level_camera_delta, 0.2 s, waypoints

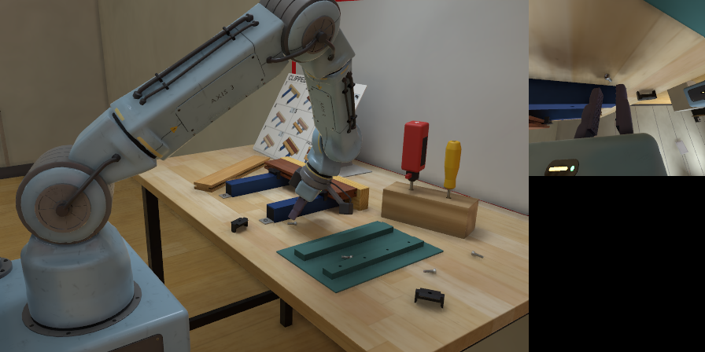R 65 396 967, -42 89 17, -38 0 -93, 21. Base. Camera 431, 0 31 95, 100 0 0

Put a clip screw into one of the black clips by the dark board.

R500507500500500500500 B500500500
